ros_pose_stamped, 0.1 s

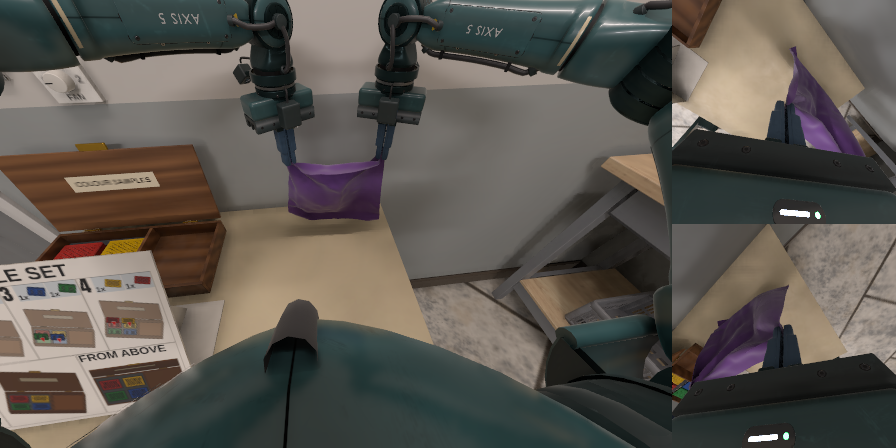R 518 -167 277, -1 1 -100, -43 -90 0, 2. L 520 28 279, 0 -1 -100, 49 -87 1, 2. Base. Head -8 48. Camera 107 -11 526, 66 -9 -74, -14 -99 0
right_pose: {position: {x: 0.5178, y: -0.1675, z: 0.2774}, orientation: {x: -0.975, y: 0.220, z: 0.006, w: 0.003}}
right_gripper: {position: 0.0020}
left_pose: {position: {x: 0.5202, y: 0.0276, z: 0.2795}, orientation: {x: 0.967, y: 0.254, z: 0.000, w: 0.003}}
left_gripper: {position: 0.0018}
base: {forward: 0.0000, left: 0.0000, turn_left: 0.000}
head: {pan: -0.140, tilt: 0.836}

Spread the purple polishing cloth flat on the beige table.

right_pose: {position: {x: 0.5527, y: -0.1675, z: 0.2813}, orientation: {x: -0.975, y: 0.220, z: 0.003, w: 0.002}}
right_gripper: {position: 0.0001}
left_pose: {position: {x: 0.5545, y: 0.0273, z: 0.2838}, orientation: {x: 0.967, y: 0.254, z: 0.003, w: 0.003}}
left_gripper: {position: 0.0002}
base: {forward: 0.0000, left: 0.0001, turn_left: 0.000}
head: {pan: -0.139, tilt: 0.836}
